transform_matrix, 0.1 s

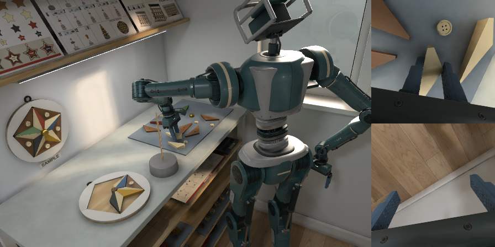R 39 -334 630, 0 2 -100, 95 33 1, 110. L 381 338 894, -15 -15 -98, -69 72 0, 28. Base. Camera -920 635 1700, 85 -23 -48, -30 -95 -8
right matrix: -0.325 0.946 0.002 0.039 0.945 0.325 0.018 -0.334 0.017 0.008 -1.000 0.630; gripper: 0.110
left matrix: -0.704 -0.694 -0.150 0.381 -0.679 0.720 -0.146 0.338 0.209 -0.001 -0.978 0.894; gripper: 0.028
base: 0.000 0.000 0.000

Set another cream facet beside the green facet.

right matrix: -0.326 0.945 0.003 0.039 0.945 0.326 0.018 -0.334 0.017 0.008 -1.000 0.630
left matrix: -0.733 -0.662 -0.157 0.384 -0.648 0.749 -0.138 0.344 0.209 0.001 -0.978 0.921; gripper: 0.022
